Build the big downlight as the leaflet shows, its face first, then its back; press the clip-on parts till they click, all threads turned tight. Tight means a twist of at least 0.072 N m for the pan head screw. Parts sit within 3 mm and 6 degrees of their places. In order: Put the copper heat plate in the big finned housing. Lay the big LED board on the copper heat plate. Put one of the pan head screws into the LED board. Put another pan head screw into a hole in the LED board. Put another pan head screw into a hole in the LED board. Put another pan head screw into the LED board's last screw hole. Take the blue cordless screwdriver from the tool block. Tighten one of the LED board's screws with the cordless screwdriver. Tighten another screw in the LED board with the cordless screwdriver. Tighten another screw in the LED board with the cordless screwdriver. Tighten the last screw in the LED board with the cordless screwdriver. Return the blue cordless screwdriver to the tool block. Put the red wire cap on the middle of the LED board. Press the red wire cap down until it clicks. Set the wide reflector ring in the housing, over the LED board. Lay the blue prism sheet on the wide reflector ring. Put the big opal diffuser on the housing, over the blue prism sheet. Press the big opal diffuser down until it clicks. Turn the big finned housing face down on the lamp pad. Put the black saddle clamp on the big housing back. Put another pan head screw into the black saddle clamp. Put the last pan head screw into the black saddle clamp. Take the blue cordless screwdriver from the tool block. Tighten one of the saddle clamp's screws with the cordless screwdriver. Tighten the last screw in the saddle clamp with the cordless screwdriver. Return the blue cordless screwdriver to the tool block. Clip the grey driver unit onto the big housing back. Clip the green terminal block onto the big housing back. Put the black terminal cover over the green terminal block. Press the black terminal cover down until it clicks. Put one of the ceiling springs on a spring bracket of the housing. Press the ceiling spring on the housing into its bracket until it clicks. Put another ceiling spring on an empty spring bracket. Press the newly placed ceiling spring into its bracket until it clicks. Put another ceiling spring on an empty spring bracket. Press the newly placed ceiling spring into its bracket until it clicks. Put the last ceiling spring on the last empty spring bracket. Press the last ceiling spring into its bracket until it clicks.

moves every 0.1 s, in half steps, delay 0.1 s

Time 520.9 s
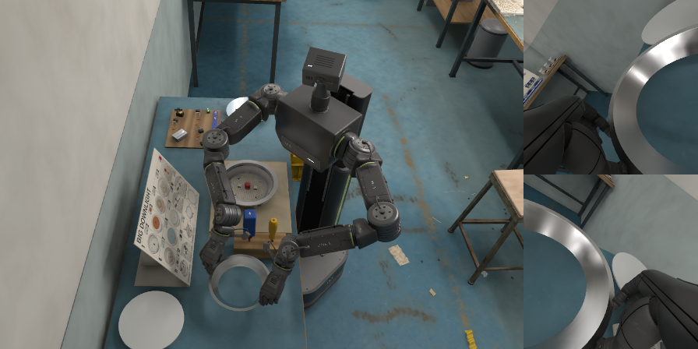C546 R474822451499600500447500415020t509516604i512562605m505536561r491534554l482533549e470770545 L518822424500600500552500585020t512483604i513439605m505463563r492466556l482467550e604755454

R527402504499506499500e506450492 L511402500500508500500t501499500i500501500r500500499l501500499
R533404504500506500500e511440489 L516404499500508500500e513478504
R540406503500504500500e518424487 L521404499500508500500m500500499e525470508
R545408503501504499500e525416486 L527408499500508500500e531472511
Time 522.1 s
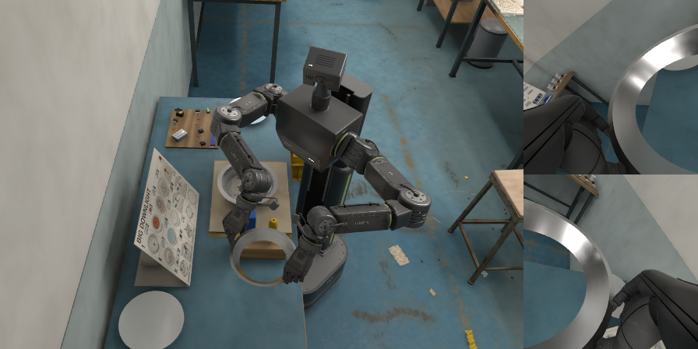C546 R494781451499600500438500422020t509516604i512562605m505536561r491534554l482533549e481740541 L535780419499600499561501579020t510483604i512438605m505463561r492466555l482467549e622746459

L503480506
hold
hold
hold
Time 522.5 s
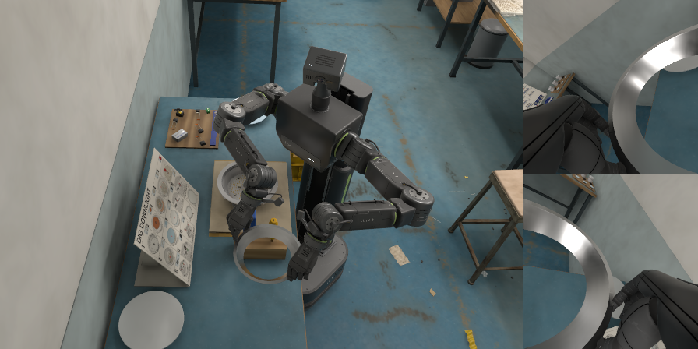C546 R496778451500600500437500422020t509516604i512562605m505536561r491534554l482533549e482738541 L536777419500600500562500579020t510483604i512438605m505463561r492466555l482467549e622745460

hold
B495498495
B486494486
B475490476
R507492513 B465486467
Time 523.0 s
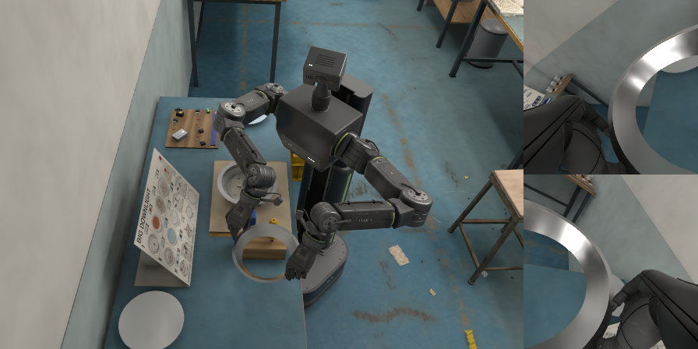C546 R494778456500600500435500424020t509516604i512562605m505536561r491534554l482533549e483738550 L533778423500600500564500577020t510483604i512438605m505463561r492466555l482467549e620745463

B457483459
B450481452
R506498500500498500500 L497498506500502500500 B444479447
R507498499 B440477443
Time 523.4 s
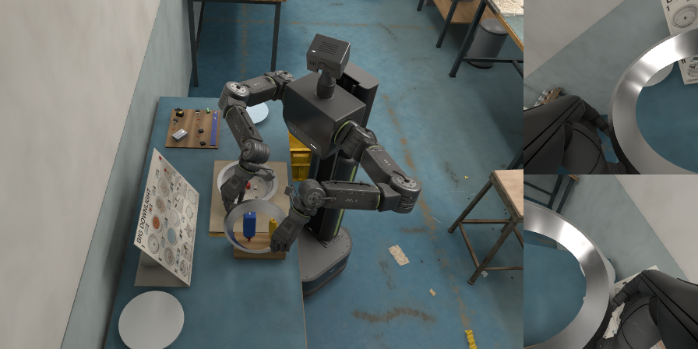C546 R487778487500600500425500433020t509516604i512562605m505536561r491534554l482533549e489738583 L522777449500600500573500568020t510483604i512438605m505463561r492466555l482467549e613745478

B438477440
B437477440
B438477441
B441478444
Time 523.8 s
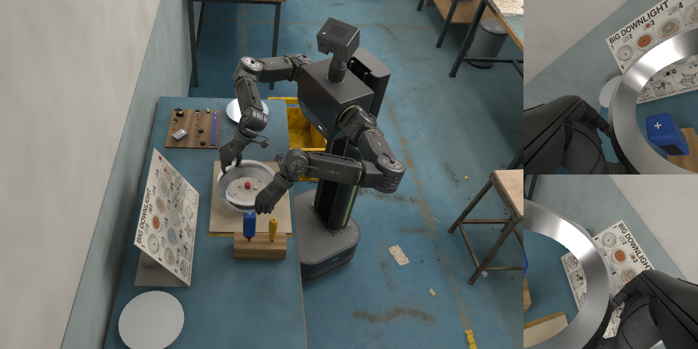C546 R485777530500600500415500447020t509516604i512562605m505536561r491534554l482533549e504738623 L512777486500600500584500554020t510483604i512438605m505463561r492466555l482467549e607745498

B447480449
B453482455
B461485463
B470488471
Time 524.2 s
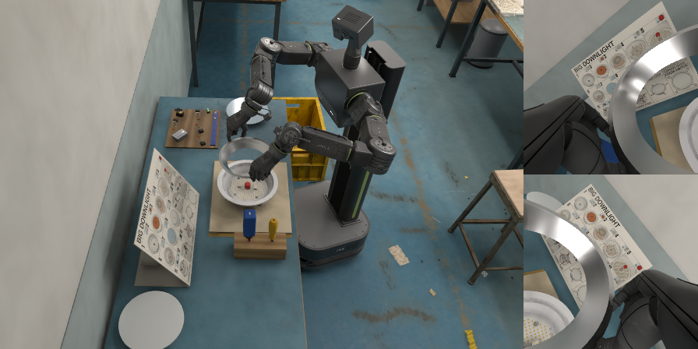C546 R489777564500600500408500461020t509516604i512562605m505536561r491534554l482533549e520738652 L509777517500600500591500541020t510483604i512438605m505463561r492466555l482467549e604745514

B480492480
B490496490
hold
hold
